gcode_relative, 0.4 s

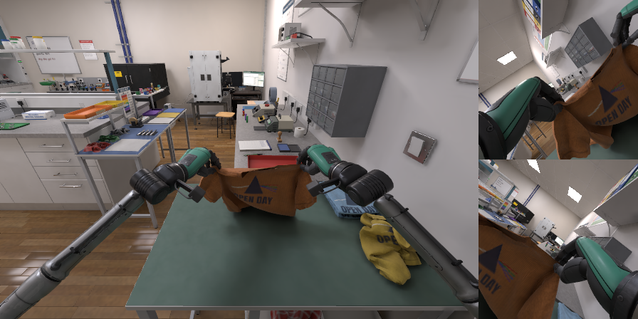R 621 -195 1154, 68 16 -71, 69 18 70, 0, tips 15 47 121, 21 58 126, 4 55 124, -12 51 122, -28 53 109. L 619 75 1144, 62 -34 -71, -63 34 -70, 0, tips 15 -49 121, 21 -59 127, 4 -54 125, -13 -48 122, -27 -50 109. Base. Head 0 26. Camera 105 0 1449, 89 0 -46, 0 -100 0

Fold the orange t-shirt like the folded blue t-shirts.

T1 G91 G1 X-13.2 Y3.6 Z-13.5
T2 G91 G1 X-13.8 Y3.4 Z-12.6 A-0.1 B-0.2 C0.3 S0.0
